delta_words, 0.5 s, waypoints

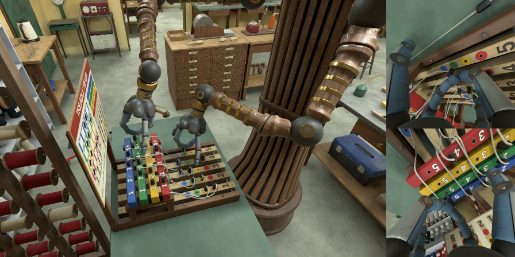R -255 625 730, -33 93 -19, -81 -38 -45, 0, tips 0 -7 165, 116 0 177, -1 8 165, -116 0 177. L -46 748 777, -33 93 -18, 81 38 45, 0, tips 0 7 164, 116 0 177, 1 -8 164, -116 0 177. Base. Camera 853, 0 63 77, 100 1 0

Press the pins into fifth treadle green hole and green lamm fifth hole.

R right 1 up 11 away 1 tipaway 0t500516486i499500501m501477481r500500500 L right 0t500486487i500500500m499521482r500500500 B500500500
